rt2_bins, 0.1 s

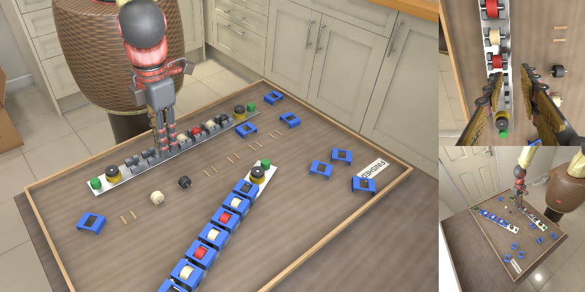R 458 -267 75, -1 1 -100, 97 -23 -1, 30. Base. Camera 940 -641 599, -48 57 -67, 78 63 -2

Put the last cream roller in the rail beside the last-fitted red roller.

0 138 114 128 128 128 129 197 128 128 128
